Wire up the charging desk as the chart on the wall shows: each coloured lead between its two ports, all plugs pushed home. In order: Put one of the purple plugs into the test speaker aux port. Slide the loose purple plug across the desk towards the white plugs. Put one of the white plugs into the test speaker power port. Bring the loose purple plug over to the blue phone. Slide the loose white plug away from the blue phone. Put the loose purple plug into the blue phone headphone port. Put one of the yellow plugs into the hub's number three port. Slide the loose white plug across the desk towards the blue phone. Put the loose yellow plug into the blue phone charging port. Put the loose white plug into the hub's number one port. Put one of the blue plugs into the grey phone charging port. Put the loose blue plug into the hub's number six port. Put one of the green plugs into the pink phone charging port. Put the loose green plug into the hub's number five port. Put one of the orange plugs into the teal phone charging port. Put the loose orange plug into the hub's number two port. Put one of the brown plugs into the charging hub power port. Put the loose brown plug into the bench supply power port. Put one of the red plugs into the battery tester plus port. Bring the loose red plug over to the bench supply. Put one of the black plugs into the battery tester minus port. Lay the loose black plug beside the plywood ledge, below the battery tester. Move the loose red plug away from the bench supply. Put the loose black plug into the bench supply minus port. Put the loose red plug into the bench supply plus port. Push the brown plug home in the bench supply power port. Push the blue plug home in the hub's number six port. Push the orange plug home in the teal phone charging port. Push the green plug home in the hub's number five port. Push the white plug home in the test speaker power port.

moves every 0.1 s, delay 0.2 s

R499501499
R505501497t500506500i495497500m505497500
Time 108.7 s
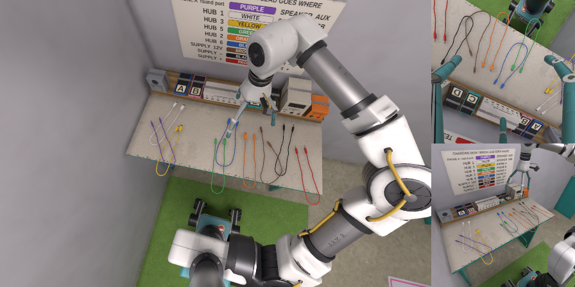C569 R517641328500600500403500524175t500404700i583548700m417548700e574586261

R516501494t500512500i490494500m510494500
R532500491t500512500i490494500m510494500
R547500487t500511500i491495500m509495500
R557500484t500511500i490495500m510495500
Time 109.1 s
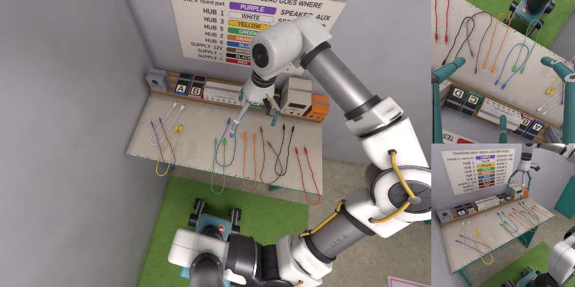C569 R522641327500600500403500524156t500416700i573542700m427542700e579587259

R562501482t500511500i491495500m509495500
R564501482t500511500i491495500m509495500e538513470
R564501483t500511500i491494500m509494500e535513470
R564501483t500511500i491494500m509494500
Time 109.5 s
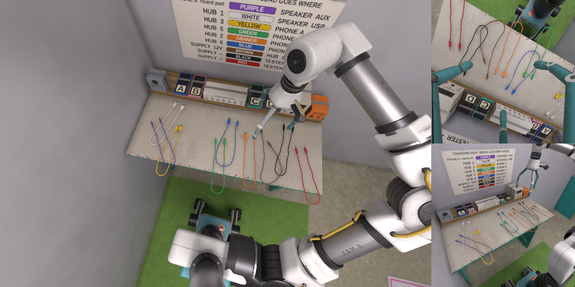C569 R542641322499600500403499524129t500430700i562536700m438536700e592591250

R563501483t500511500i490494500m510494500
R563501482t500511500i490495500m510495500
R564501483t500511500i490495500m510495500
R564500482t500512500i490494500m510494500e523517474
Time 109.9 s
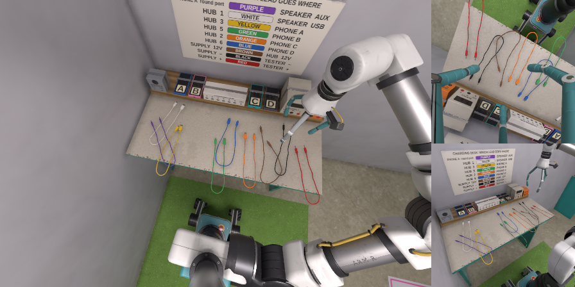C569 R564642317499600500403499524100t500445700i549528700m451528700e602597241

R564500482t500512500i490494500m510494500e521516475
R564500482t500512500i490494500m510494500e518515476
R563501482t500512500i489494500m511494500
R563501483t500512500i489494500m511494500
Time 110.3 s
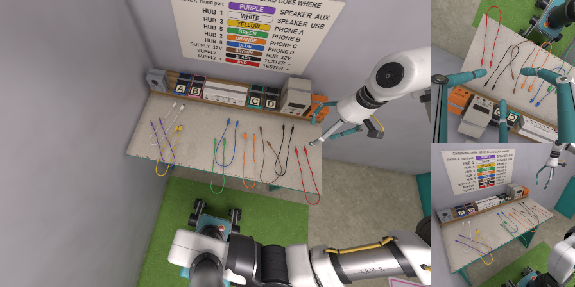C569 R585641311499600500403499524070t500461700i537521700m463521700e610602232

R563501483t500513500i489494500m511494500
R563501483t500513500i489494500m511494500
R561501483t500506500i489493500m511493500
R554501484t500506500i495497500m505497500e506507490
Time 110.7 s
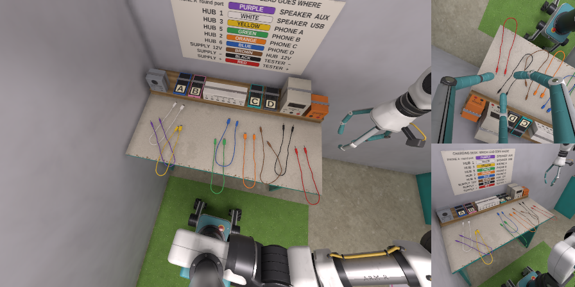C569 R607641306499600500403499524037t500477700i523513700m477513700e615608225

R543500487i495497500m505497500e503502492
R528500491t500507498i494497498m506497498e500498495
Rt500512495i485491494m515491494
Rt500499500i499500500m501500500
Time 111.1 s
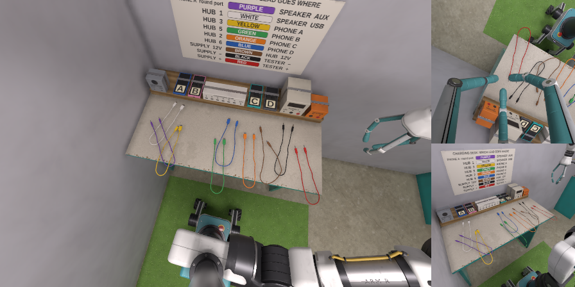C569 R623642302499600500403499524020t500484699i515508699m486508699e616610222

Rt500495502i504502502m496502502
hold
hold
hold
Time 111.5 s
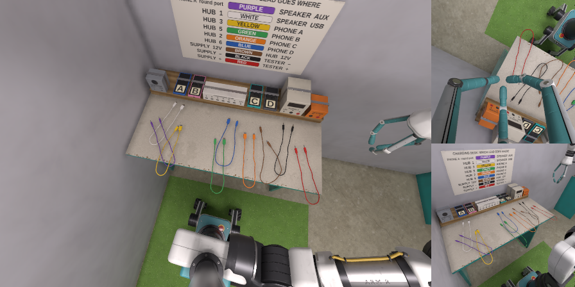C569 R624642302500600500403500524018t500484699i513508699m487508699e616610222

hold
R497500499
hold
hold
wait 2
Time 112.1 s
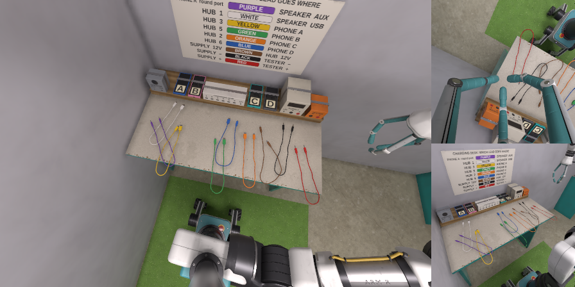C569 R624642302500600500403500524019t500484699i513508699m487508699e616609222

R498499498
R498495498e499496500
R498489497e499491500
R497483497501500500500e498484500
R497478497e497479500
R498474498e496475501
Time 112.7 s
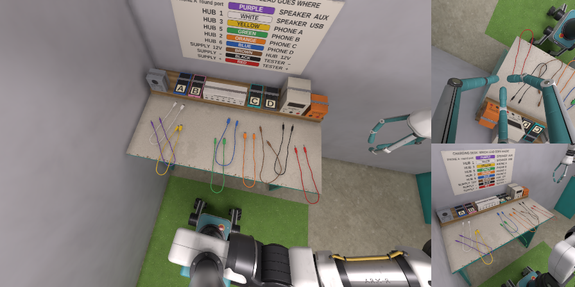C569 R624641304500600500403500524019t500484699i513508699m487508699e616609223

R498470499e495471502
R498466499e494469504
R498465499e493468504
R498468499e494470503
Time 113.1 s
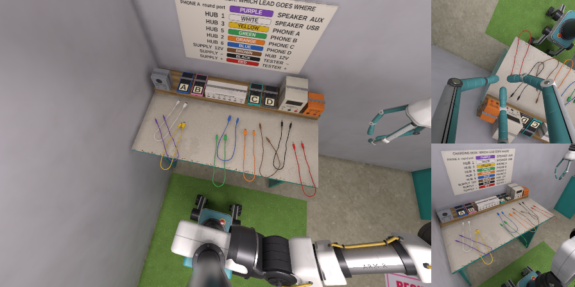C569 R626641313500600501403499524019t500484699i514508699m487508699e617609233

R499472499e495471502
R499473499e496472502
R499473500e496472502
R498472500e496472503
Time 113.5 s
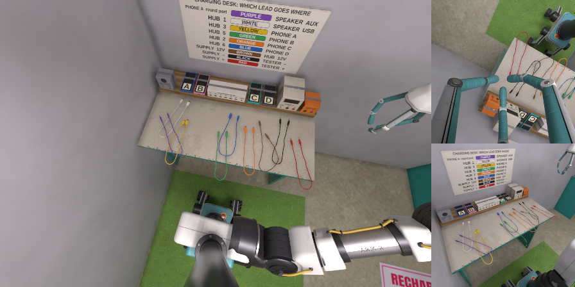C569 R629640322500600500403499524019t500484699i514508699m487508699e618608243

R498472500e496472503
R498474500e496472502
R498475500e497473502
R498475499e497473502
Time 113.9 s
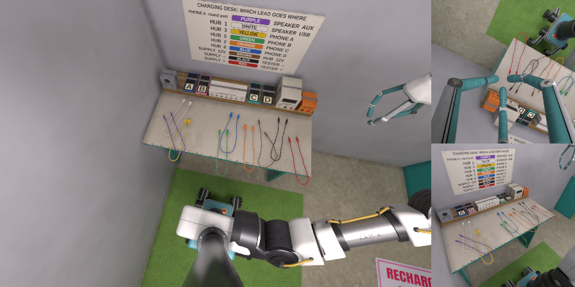C569 R631640329500600501403499524019t500484699i514508699m487508699e618608250

R499474499e497474503
R499475499e497475503
R498476500e498476503
R498476500e498475503
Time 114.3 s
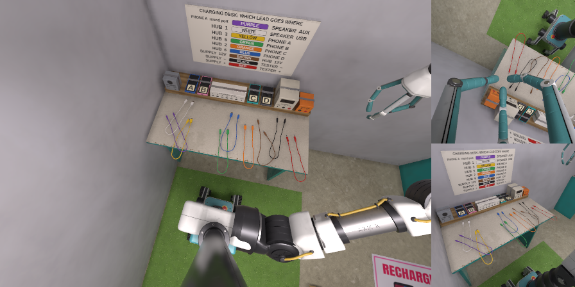C569 R632640334500600501403499524019t500484699i514508699m487508699e618608255

R498475500e498474503
R498475499e498474503
R498475499e498475503
R498477499e499476503
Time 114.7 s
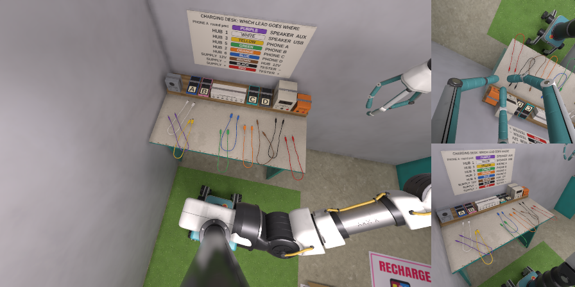C569 R633641338500600501403499524019t500484699i514508699m487508699e619608259

R498478499e499476503
R498478499e499476502
R498478499e499476503
R498477499e499476503
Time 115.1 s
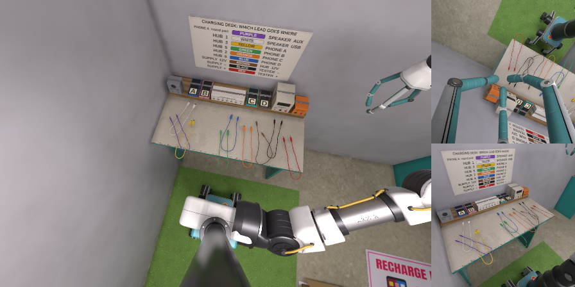C569 R633641340500600501403499524019t500484699i514508699m487508699e619609261

R498478499e499477503
R498478499e499477503
R498480499e500478503
R498483499e502480501
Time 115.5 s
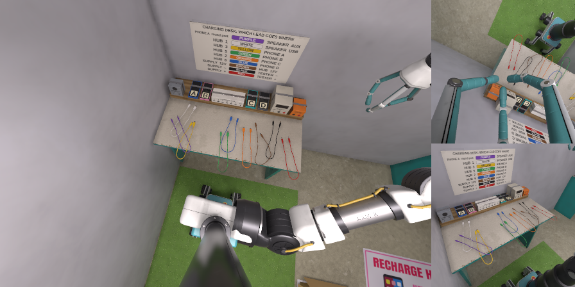C569 R633641341500600501403499524019t500484699i514508699m487508699e619609262

R498488499e502484501
Re502491500
hold
hold
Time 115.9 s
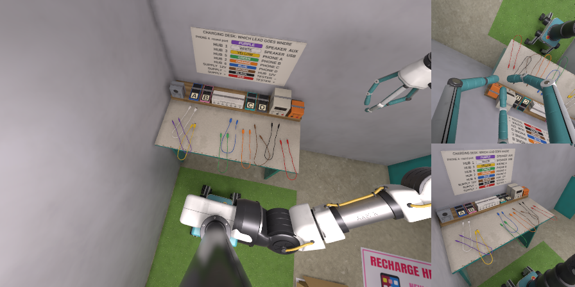C569 R633643342500600501403500524019t500484699i514508699m487508699e620610262

hold
hold
B500502505
B500505514
B501509526
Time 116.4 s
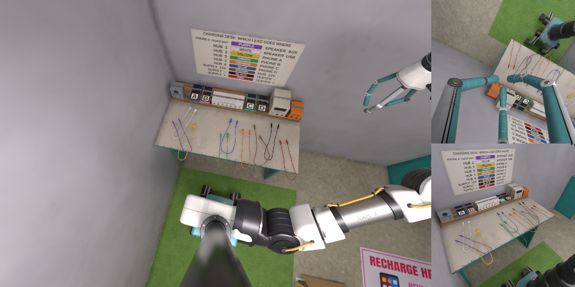C569 R633643342500600501403499524019t500484699i514508699m487508699e619611262

R495499501499500499500 B501513538
B501516548
B501519557
B501522565
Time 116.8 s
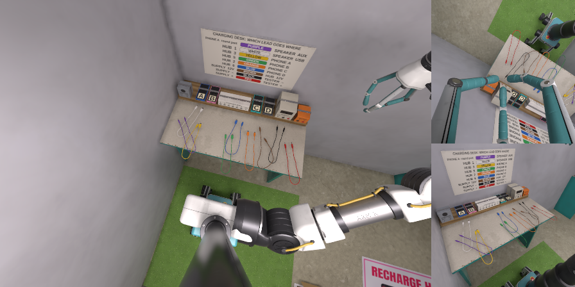C569 R632643342500600500403499524019t500484699i514508699m487508699e615610266

B501524572
B500525577
B500526580
B501527581
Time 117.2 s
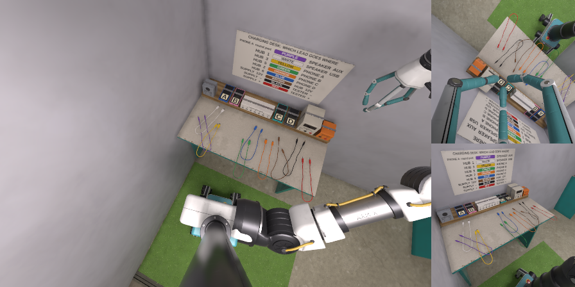C569 R632643342500600500403500524019t500484699i514508699m487508699e616610267

B501527581
B501527580
B500526577
B501524571
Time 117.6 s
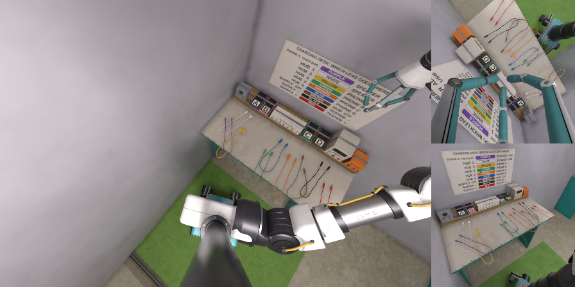C569 R633643342500600500403500524019t500484699i514508699m486508699e616610266

B501521564
B501518555
B500515546
B500512536
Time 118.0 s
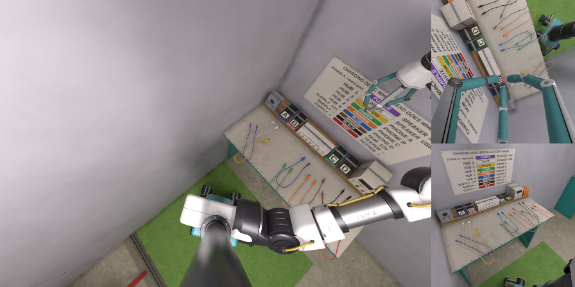C569 R634643341500600500403500524019t500484699i514508699m486508699e619610264

B500508525
B500504513
hold
hold
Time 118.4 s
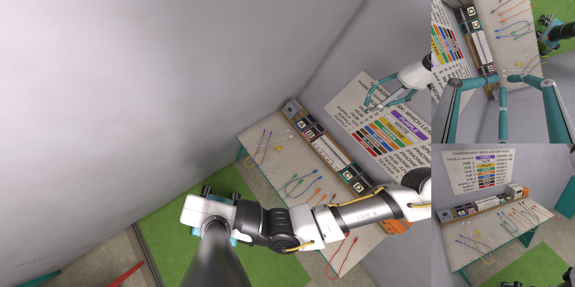C569 R635643341500600500403500524019t500484699i514508699m486508699e621611262

hold
hold
hold
hold
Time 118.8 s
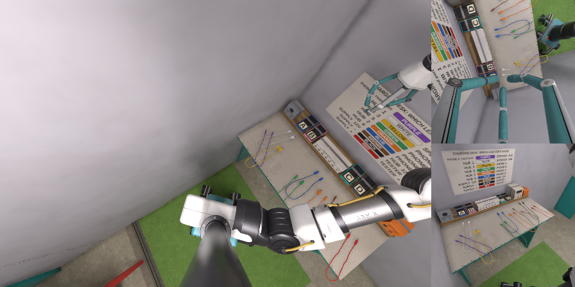C569 R634643341500600500403500524019t500484699i514508699m486508699e620611262

hold
hold
hold
hold
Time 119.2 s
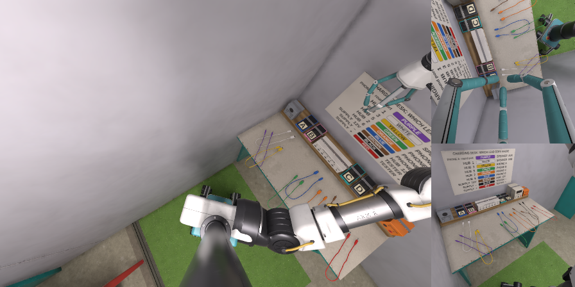C569 R634643342500600500403500524019t500484699i514508699m486508699e619610262

R498501499
R497504501500499500500
R496507503500497500500
R495511506501495501500
R494515509501493501500
R493520512502492502500
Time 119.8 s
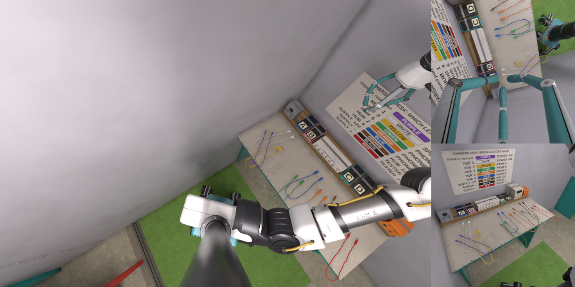C569 R633644343500600500402500522019t500484699i514508699m486508699e620611263

R491524514502490502500
R489528516502488502500
R488533518502486503500
R486536519503485503500
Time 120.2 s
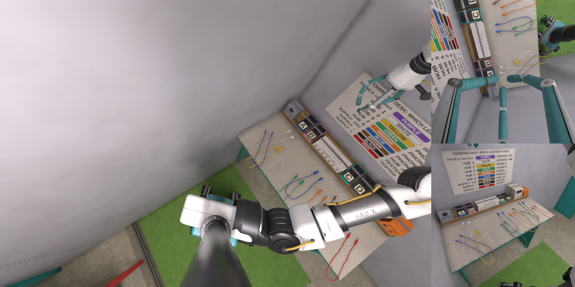C569 R631651347498600501401498512019t500484699i514508699m486508699e621614264

R484540520504484504500
R482543521504483504500
R479547521505481505500e508527509
R477549521505480506500e508530509
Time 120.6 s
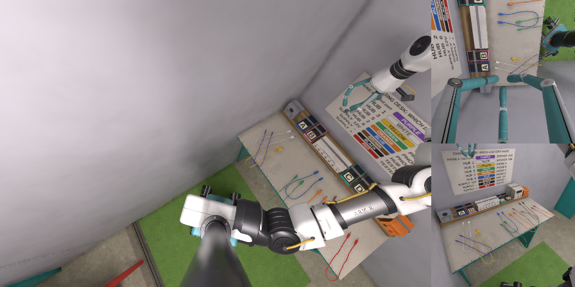C569 R627663354494600504400494495019t500484699i514508699m486508699e623620267

R474552520506479506500
R472554519507479507500
R469556518509479507500
R466557516510478508500
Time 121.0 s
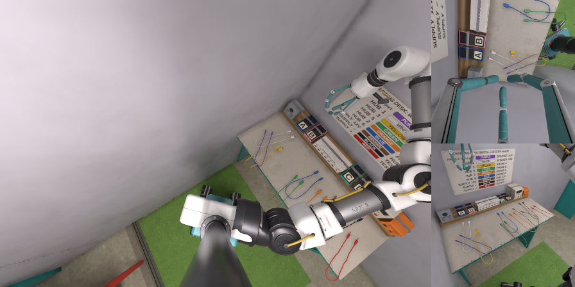C569 R619679361486599507405489471019t500484699i514508699m486508699e625630269

R464557513510478509500e509539498
R462557510511478509500
R460556508512479509500
R459555506514479510500
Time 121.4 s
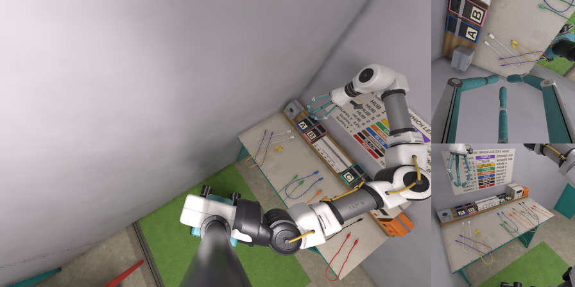C569 R607698367475596512417485447019t500484699i514508699m486508699e628642270

R457553503515480510500e507539490
R457552500516481510500e507540488
R457549497516482509500e505541485
R457546494517483509500
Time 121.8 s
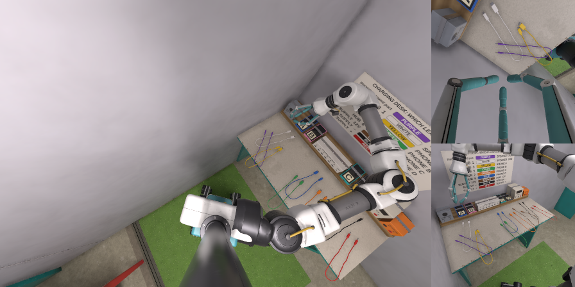C569 R593716370461590518434486426019t500484699i514508699m486508699e630654267

R458542491518485509500
R459540489519486508500e504533477
R461535487520488508500e504531473
R463532486520489507500e503531472
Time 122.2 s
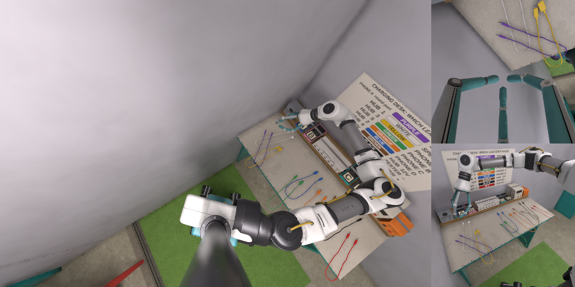C569 R578732369448582525451496413019t500484699i514508699m486508699e632666262

R466528484520491506500e502528471
R469526483520493504500e501526469
R472523482521495503500
R475520480520496501500
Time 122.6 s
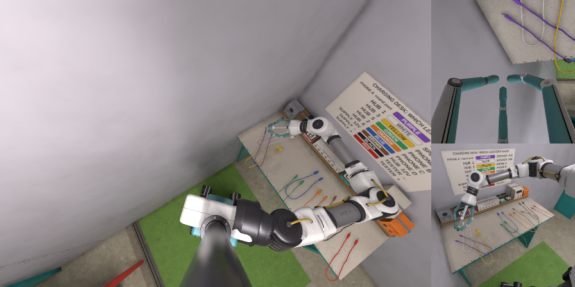C569 R566740365439570535462513408019t500484699i514508699m486508699e632675253

R477517479520497500500
R480514479519499498500e500511466
R484513478518500496500e499511465
R487511478517501495500
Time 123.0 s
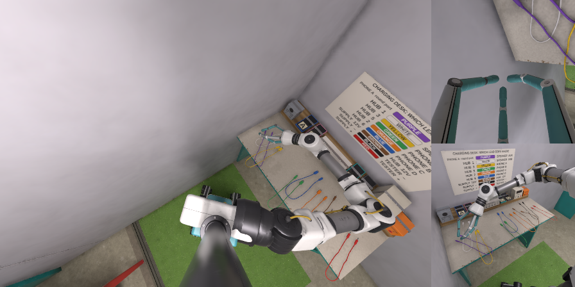C569 R558746360436560547466533412019t500484699i514508699m486508699e633680243

R489510477516501493500
R491508477515502492500
R492507479515503491500
R492505483515504490500
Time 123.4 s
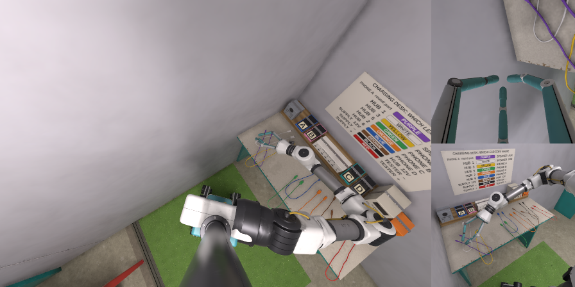C569 R554750353440554559468552420019t500484699i514508699m486508699e632682233

R492503489516506488500
R492500499517510487500e494514483
R493496508518514486500e491524487
R496492515517518487500e487534490
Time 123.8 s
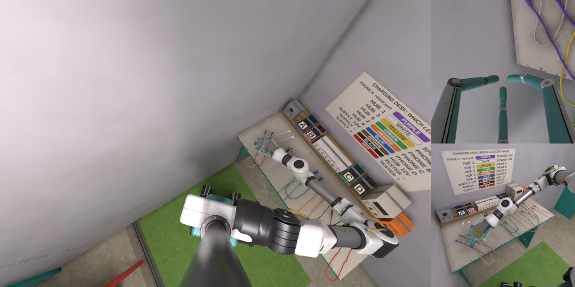C569 R553751349449549571472568433019t500484699i514508699m486508699e631684226

R502490518516521488500e483541492
R508489517514523489500e480544492
R513490513512525490500e478545493
R517491508510526491500e476543493
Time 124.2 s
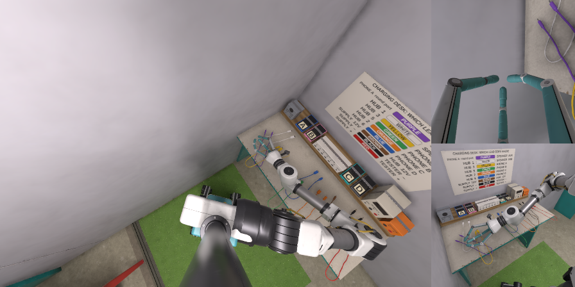C569 R555748355471539587471583453019t500484699i514508699m486508699e626697224

R521493502507526492500e474541492
R523494496504526492500e473538492
R524498489501526493500e472536491
R525500483499526493500e472533491
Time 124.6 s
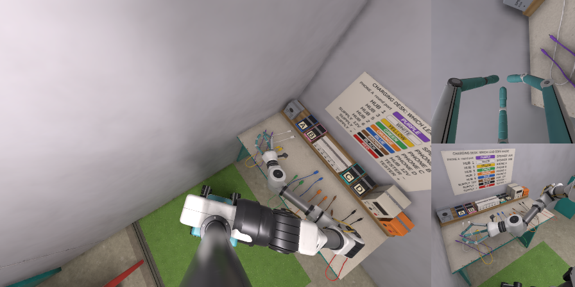C569 R563744358501531595469590471019t500484699i514508699m486508699e618712222

R524503478497525494500e472531490
R523505475496524495500e473528490
R522507472494522496500e473525490
R520508470493521496500e474522491
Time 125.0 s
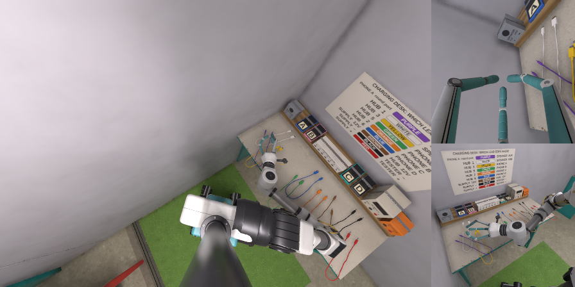C569 R574744352530531590469592478019t500484699i514508699m486508699e608723219

R518508468492520496500e475520491
R515509467492519497500e476518492
R512509468491517498500e477516492
R510509469491515499500e479514493
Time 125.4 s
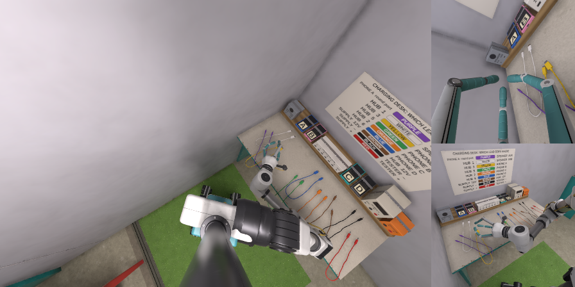C569 R583747342551536578468592478019t500484699i514508699m486508699e599730216

R508508471492514499500e481512493
R506507473493512499500e484510494
R504507476493510499500e486508495
R503506480494508499500e488506496
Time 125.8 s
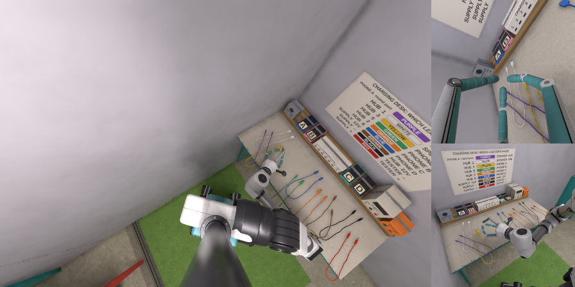C569 R588750331564543564465590475019t500484699i514508699m486508699e593735213

R502505484495507500500
R501504487496506500500
R500502491
hold
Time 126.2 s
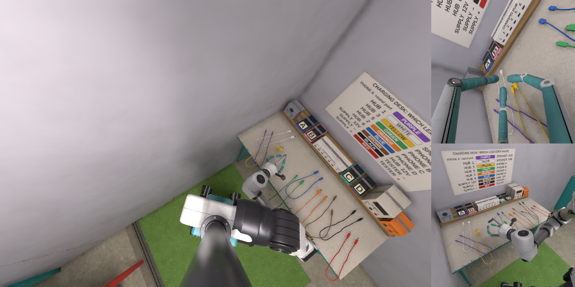C569 R590752324570546555463589473019t500484699i514508699m486508699e589737212

R499501498
hold
hold
hold
R495503508499497501500
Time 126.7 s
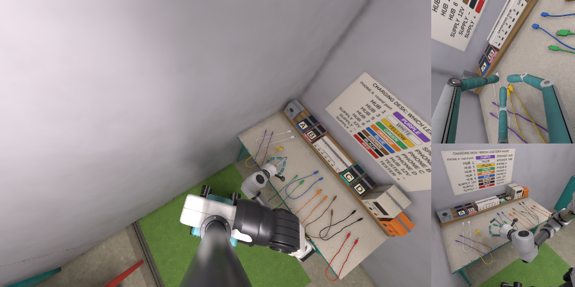C569 R590752322571547552462588472019t500484699i514508699m486508699e588737212

R491506518498494502500
R486510531496489503500
R482513540495486504500
R479516547494483505500
R477517550494482505500
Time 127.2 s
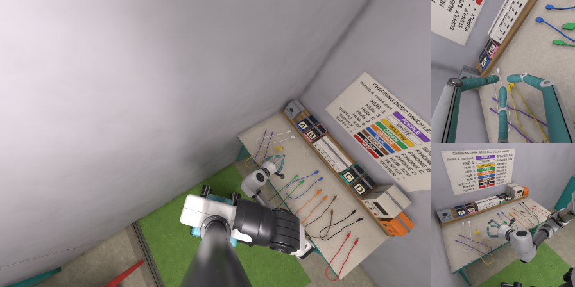C569 R587754328566550556462587467019t500484699i514508699m486508699e588738217

R477517551494481505500
R477516551494481505500
R478516550494481506500
R479515547494482505500
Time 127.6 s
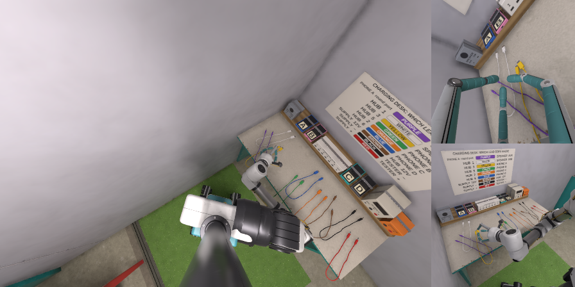C569 R579761346551558564466582453019t500484699i514508699m486508699e590739228

R483512539496485505500
R487509529497489504500
R492506517
R495503507499497501500
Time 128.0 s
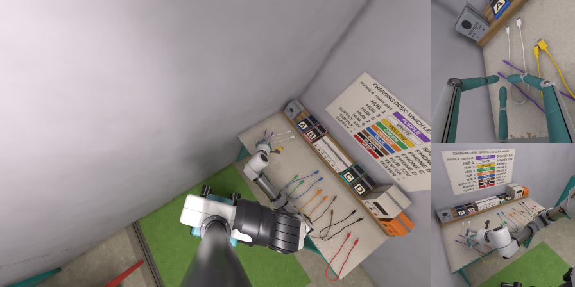C569 R571766361535564568472577443019t500484699i514508699m486508699e592738237

hold
R498500499500499500500
R499500499
hold
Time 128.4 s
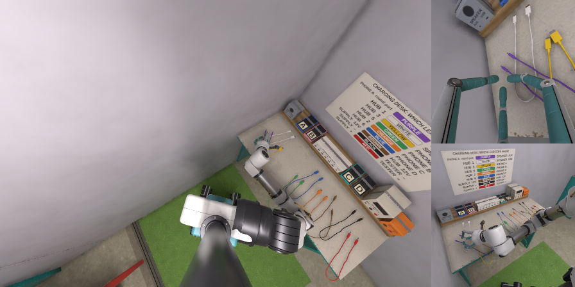C569 R570767364531566569473576440019t500484699i514508699m486508699e593738239

hold
hold
R503506507499499500500
R507512516499498500500
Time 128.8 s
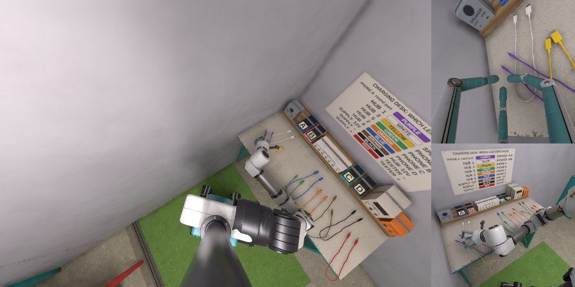C569 R570767364531565569473576440019t500484699i514508699m486508699e593738239

R513520528498497500500
R517526536498496501500
R519530540498496501500
R518533538e499498521
